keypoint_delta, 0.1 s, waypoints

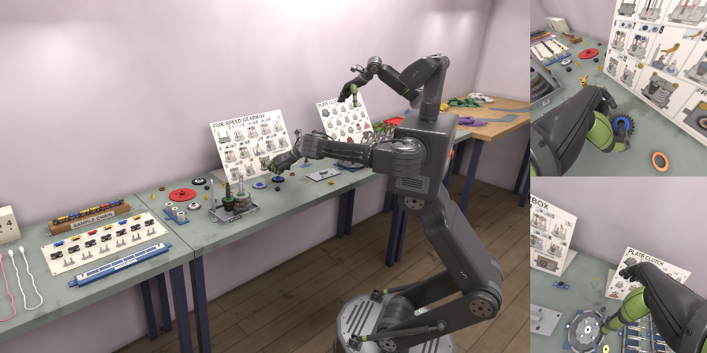R 406 446 1839, -16 98 -8, -47 0 88, 96, tips 15 -12 123, 21 106 124, 4 106 125, -13 107 122, -28 104 102. L 59 720 1621, -11 88 46, 97 0 23, 24, tips 17 -20 106, 17 -74 107, 6 -44 74, -10 -40 66, -21 -39 59. Base. Camera 769, 0 42 91, 100 1 0

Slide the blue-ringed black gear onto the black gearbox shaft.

R500500500501500501499500500 L499528500505500501496500499t500500500i500500500m500500500r500500500l500500500 B500500500
